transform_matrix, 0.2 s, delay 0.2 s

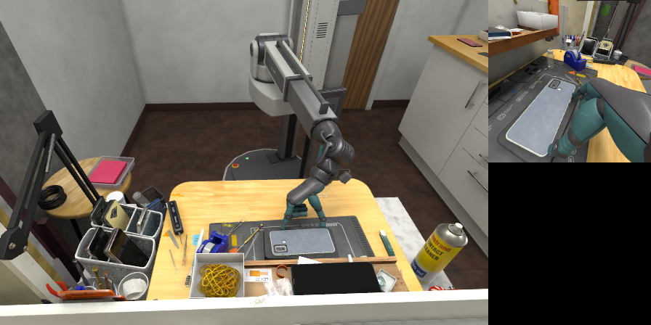R 219 780 44, 6 49 -87, 98 -19 -4, 65, tips 15 -10 122, 15 103 119, 6 37 87, -9 32 78, -19 32 71. Camera 505 1200 683, -20 -74 -64, -96 27 0
matrix: 0.186 0.981 0.060 0.219 0.848 -0.191 0.495 0.780 0.497 -0.041 -0.867 0.044; gripper: 0.065; thumb: 0.015 -0.010 0.122; index: 0.015 0.103 0.119; middle: 0.006 0.037 0.087; ring: -0.009 0.032 0.078; little: -0.019 0.032 0.071

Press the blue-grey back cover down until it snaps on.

matrix: 0.188 0.981 0.055 0.221 0.867 -0.192 0.460 0.783 0.462 -0.039 -0.886 0.059; little: -0.018 0.032 0.071
